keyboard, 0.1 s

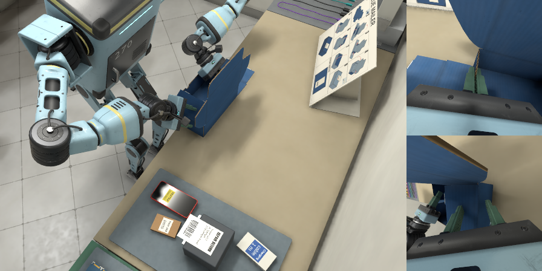R -63 983 714, 53 77 36, -25 55 -80, 50. L 81 1025 904, 67 59 -44, -55 0 -83, 2. Base. Camera 1072, -2 84 54, 100 2 0

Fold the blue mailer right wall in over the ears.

R> d2 f2 w2 k5 e2 j3 L> x2
